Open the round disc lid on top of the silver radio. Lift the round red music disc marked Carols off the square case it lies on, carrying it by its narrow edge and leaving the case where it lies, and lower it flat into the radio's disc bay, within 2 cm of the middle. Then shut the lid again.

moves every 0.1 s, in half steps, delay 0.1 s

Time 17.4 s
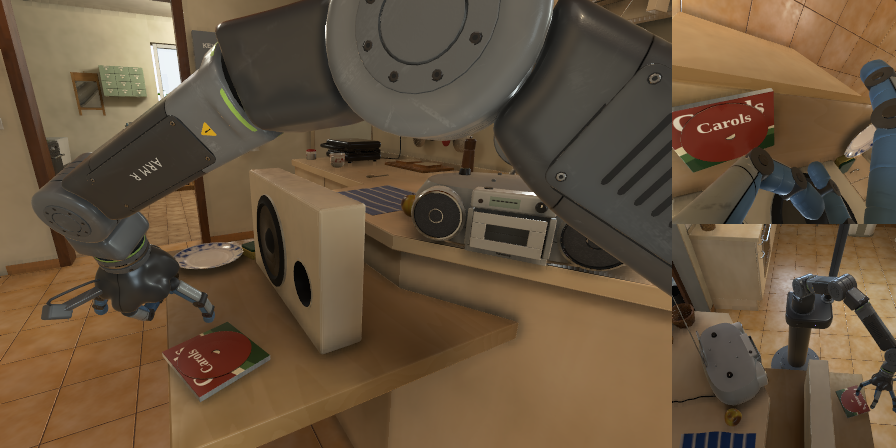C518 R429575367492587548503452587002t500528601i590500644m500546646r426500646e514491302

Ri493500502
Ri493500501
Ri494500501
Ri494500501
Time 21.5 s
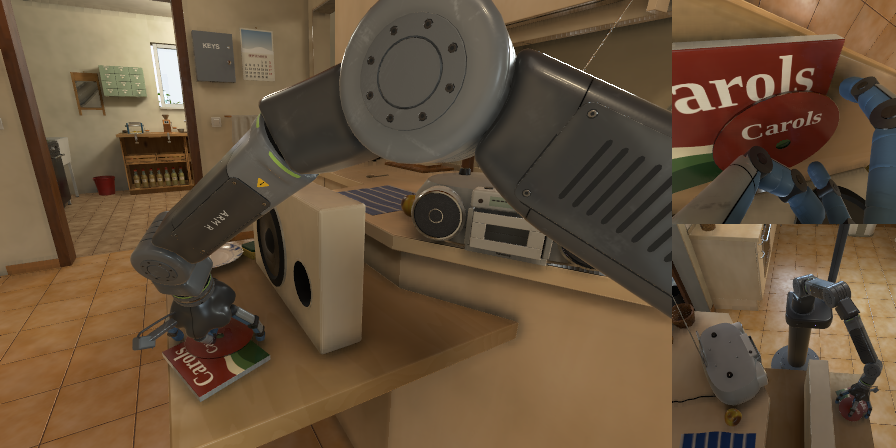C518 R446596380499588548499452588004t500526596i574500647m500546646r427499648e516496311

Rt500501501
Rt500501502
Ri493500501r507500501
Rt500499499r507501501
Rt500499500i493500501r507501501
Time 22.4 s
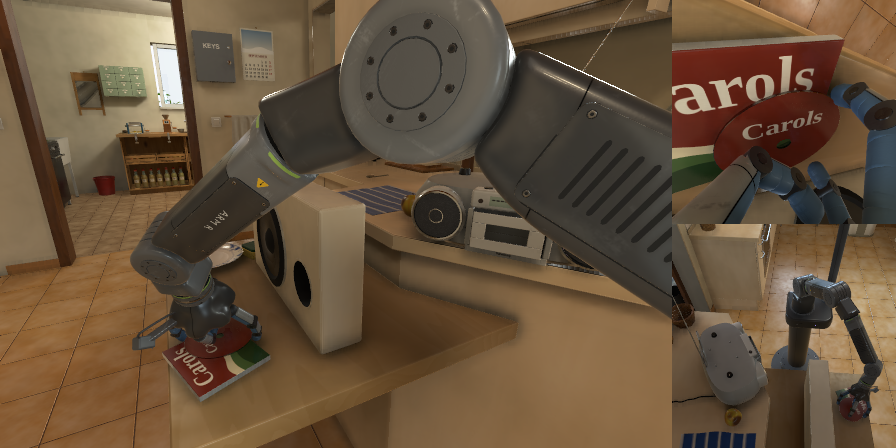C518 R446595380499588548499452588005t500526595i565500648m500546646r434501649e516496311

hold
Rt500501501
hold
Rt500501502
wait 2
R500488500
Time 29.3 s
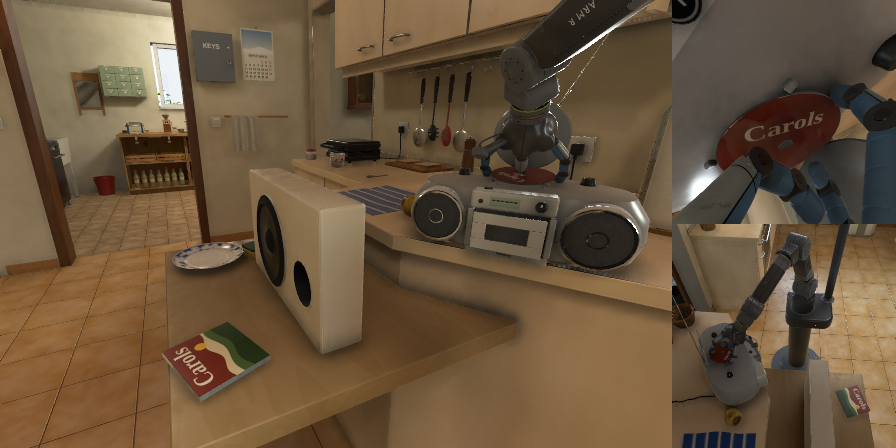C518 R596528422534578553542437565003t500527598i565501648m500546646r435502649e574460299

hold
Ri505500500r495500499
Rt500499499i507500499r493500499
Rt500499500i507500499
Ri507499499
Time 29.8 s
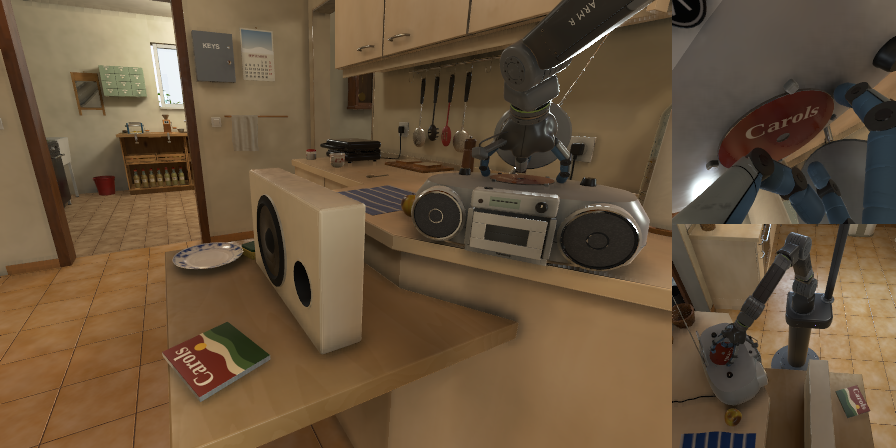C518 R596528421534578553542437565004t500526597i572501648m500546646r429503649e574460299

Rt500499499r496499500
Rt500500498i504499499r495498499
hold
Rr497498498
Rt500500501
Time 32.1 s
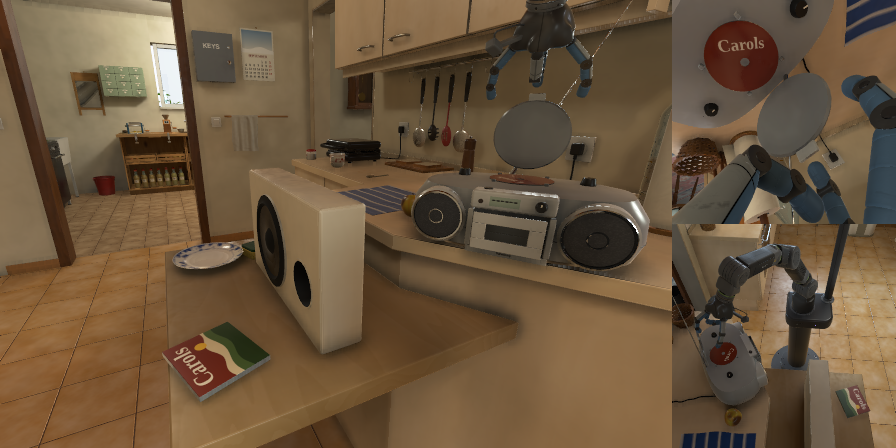C518 R599488428527587542546450573003t500528600i576500647m500546646r424500646e581471317

R526528536e522530534
R515542522e522506501
R507546511e522490485
R498538499t500499499e520484474
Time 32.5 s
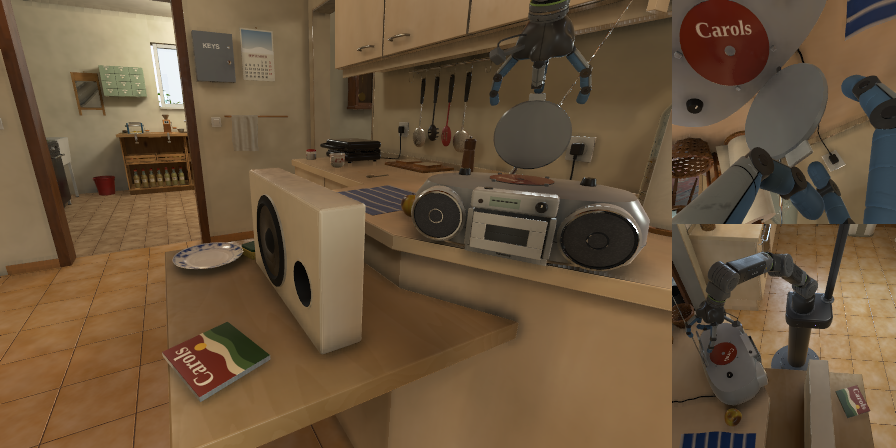C518 R602493431527587542547450573002t500528601i576500647m500546646r424500646e585474321

R488526481e518474462
R473516459499500502500
R458514434495500504500t500500498
R446520418492500507500t500500499
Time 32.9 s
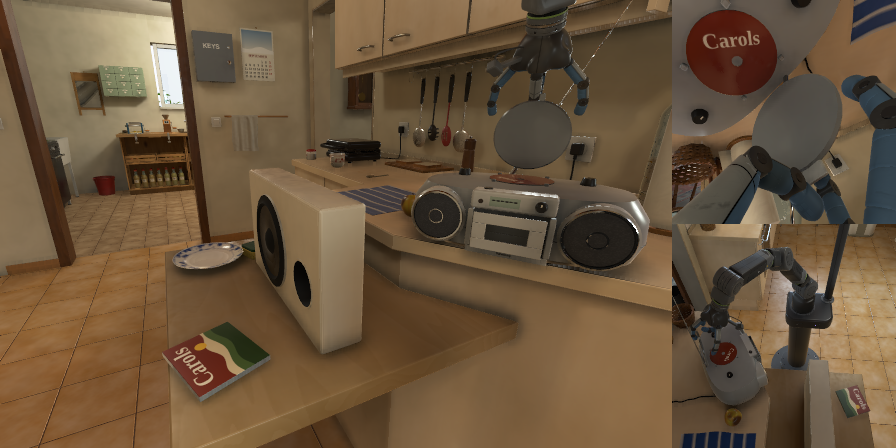C518 R597497425526587541547451574003t500527599i576500647m500547646r424500646e587469313

R440534407489500507500t500501500
R440548407488500509500t500500501
R445562412486500508500t500500499
R451574421485500510500
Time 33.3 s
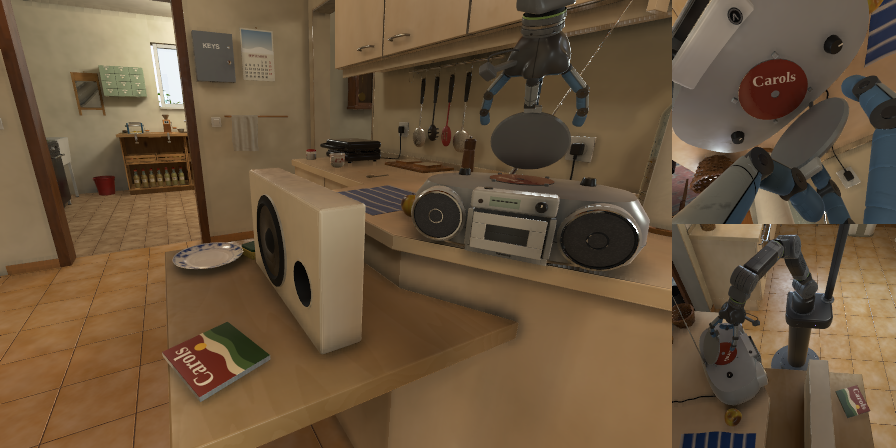C518 R588505410522591535549458577003t500528599i576500647m500547646r424500646e584461299

R457586431485500510500t500500499
R466590443486500508500t500500501
R473588459489500507500
R482578471492500507500t500499499
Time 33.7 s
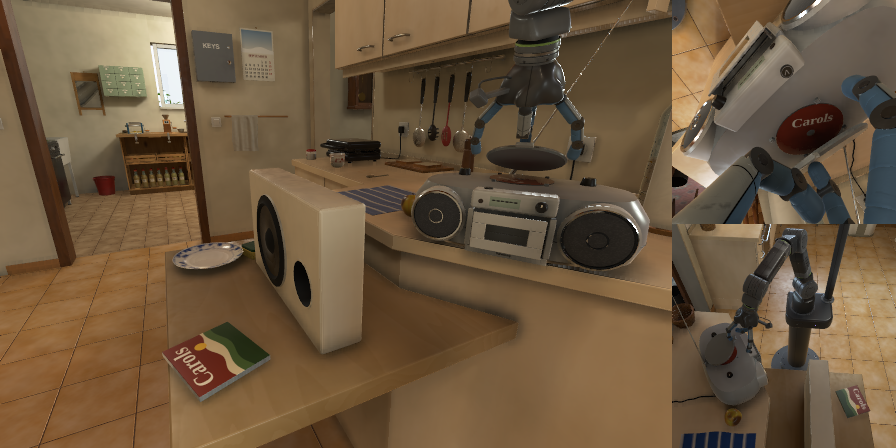C518 R582518401519594529550465579003t500528599i576500647m500547646r424500646e581458292

R489564482493500505500
R494548490t500500499
R496530495t500501501
R498504496501500498500t500501502
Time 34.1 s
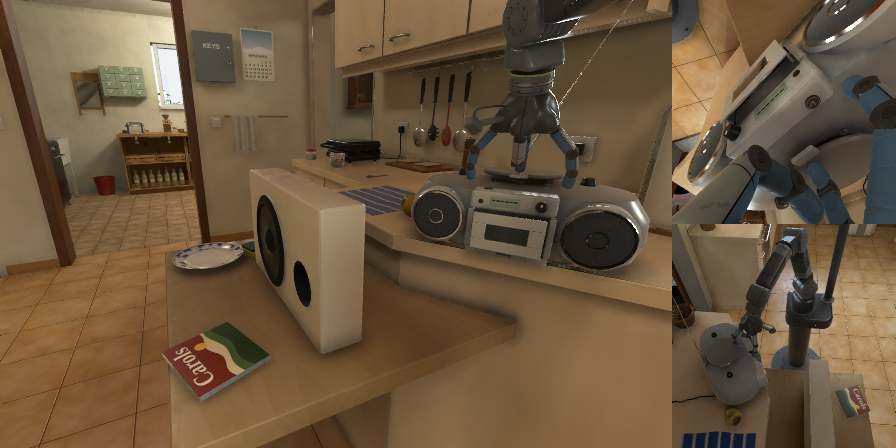C518 R581527399517595526551469580003t500527598i576500647m500547646r424500646e582458292

R495472493506500497500t500501503
R493446489511500493500
R490430485514500492500
R490434485514500492500
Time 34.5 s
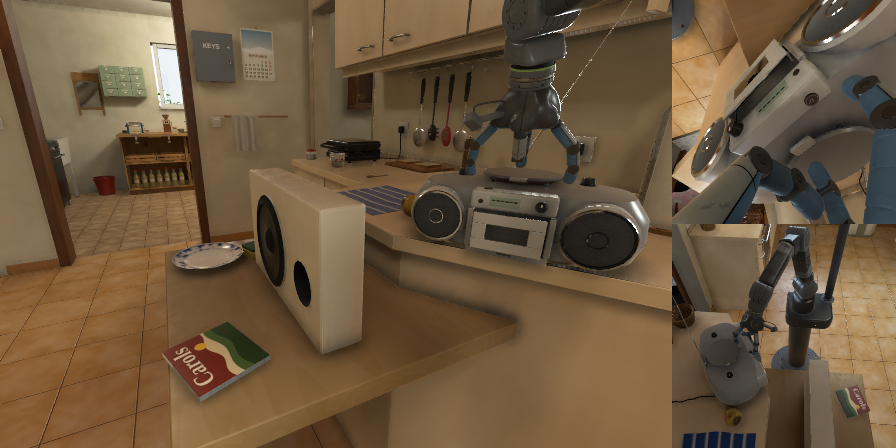C518 R580521397520593530550464579003t500528601i576500647m500547646r424500646e579457288

R493454489t500499499
R496478495
hold
Rt500500498
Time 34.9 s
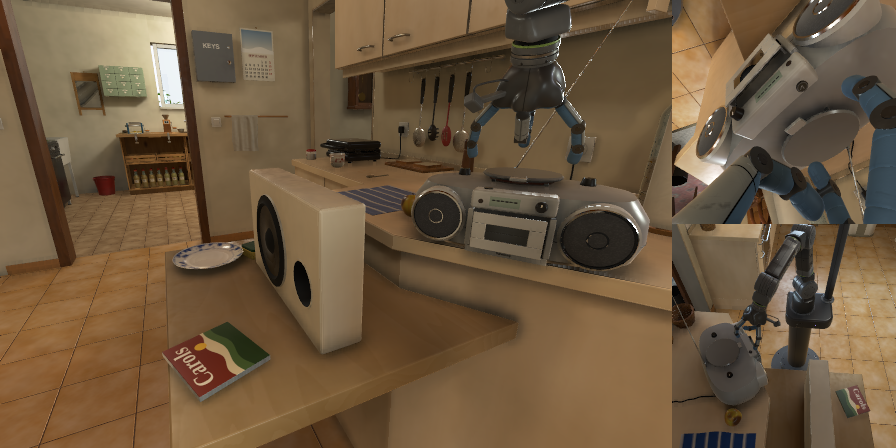C518 R579515396522591534549460577003t500527600i576500647m500547646r424500646e576456284

Rt500500499
Rt500495507i515500496m500489495r485500497
R494486490501500498500t500471526i532500487m500484487r467500487
R485468478505500496500t500446534m500491492
R476450463507500495500t500449532i521500488m500504503r479500488
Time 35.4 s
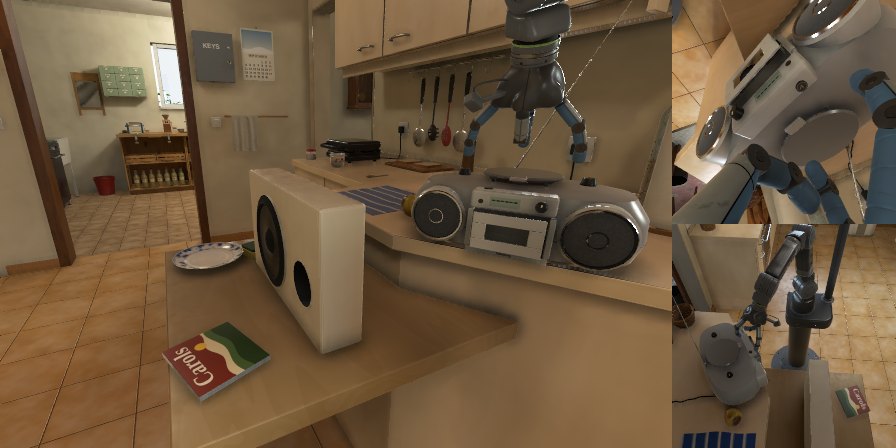C518 R578513395522591535549459577015t500502623i602500638m500533637r398500638e575456282

R472438453510500494500t500453524i509500494m500514510
R471436451510500494500t500465513i506500496m500518508r494500496
R472440453508500493500t500471506m500518503e473498443
R476450463507500495500t500478501i504500497m500518501r497500497
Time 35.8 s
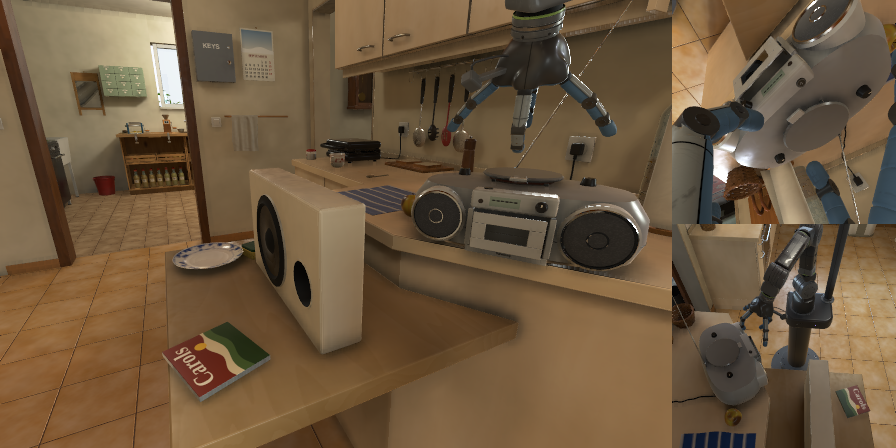C518 R574504389525588540548453575079t500454646i612500631m500549646r387500631e569455272

R480460470t500481500m500519500
R489472480t500481500m500519500
Rt500484500m500519499r496500496
R498494496501500498500t500482500m500518500r496500496
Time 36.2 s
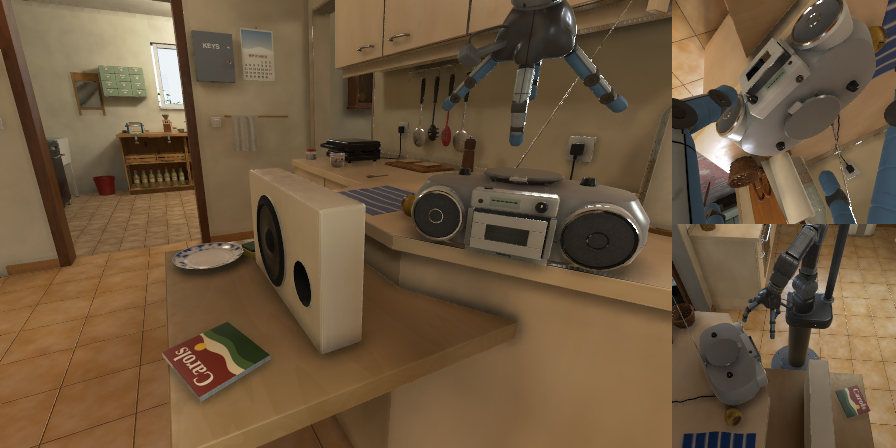C518 R571497384526587542547450573132t500426647i615500629m500574647r389500633e567455268

Rt500488500r496500496
Rr496500496
Rr496500496
Rr496500496
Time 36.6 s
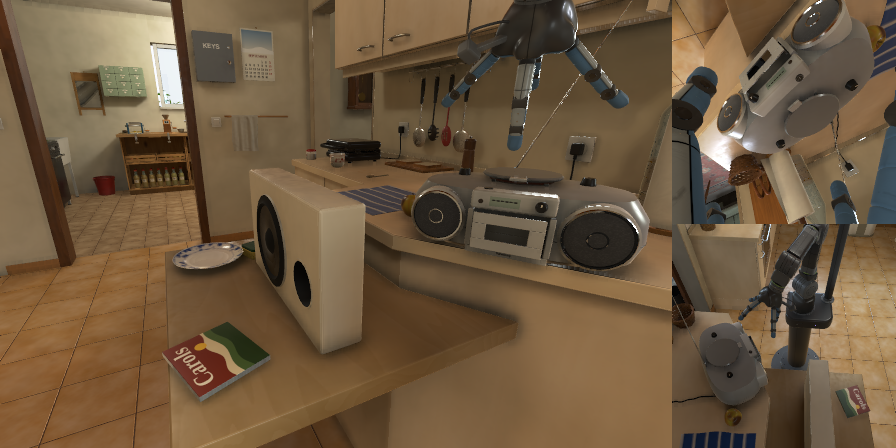C518 R571497384527587542546450573150t500414647i615500629m500587647r389500633e567455267

hold
hold
hold
Rr496500496
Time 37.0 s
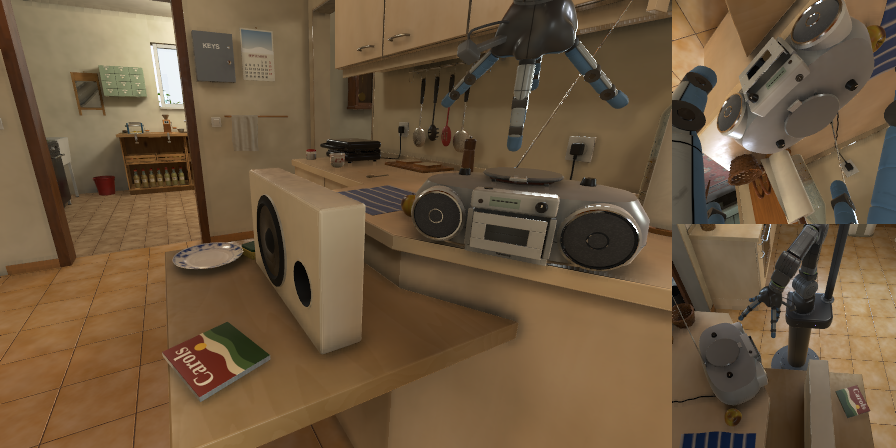C518 R571497384527587542546450573150t500414647i615500629m500586647r390500633e567455267

hold
hold
hold
Rr496500496
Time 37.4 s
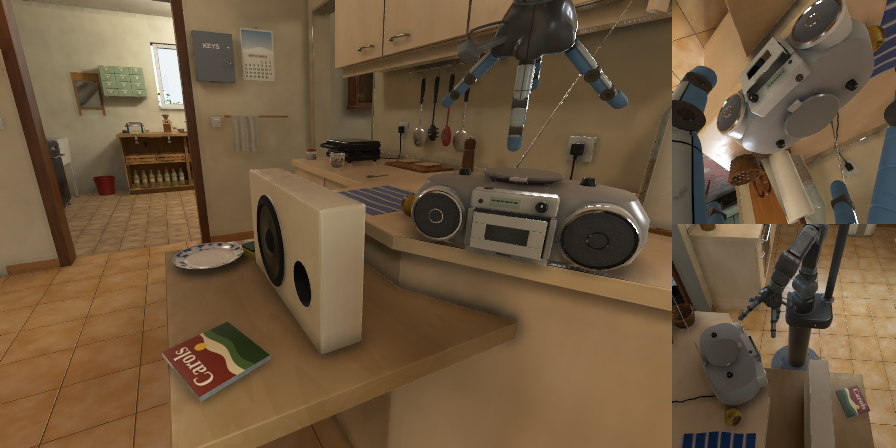C518 R571497384527587542546450573150t500414647i615500629m500586647r390500633e567455267

hold
hold
hold
Rr494500494
hold
Rr496500496
Rr496500496
hold
Rr496500496
hold
hold
hold
Rr496500496
hold
hold
hold
Rr496500496
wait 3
Rr496500496
done
